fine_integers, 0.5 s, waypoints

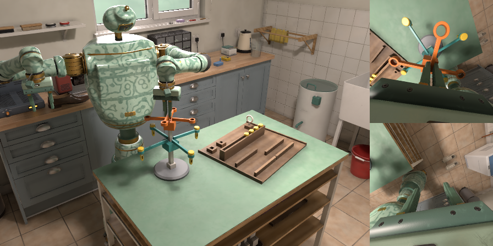R 336 -395 368, -1 0 -100, 1 -100 0, 60. L 506 99 320, 0 0 -100, -50 -87 0, 7. Base. Camera 1648 -263 904, -83 32 -47, 36 93 -1
33633,-39461,36801,31395,216,-232,5986,50623,9906,32008,-30337,8069,-17,681,0,0,0

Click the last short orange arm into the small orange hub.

33619,-39413,36821,31389,217,-231,5986,50374,10287,31130,-30381,8030,-84,0,11,-11,0
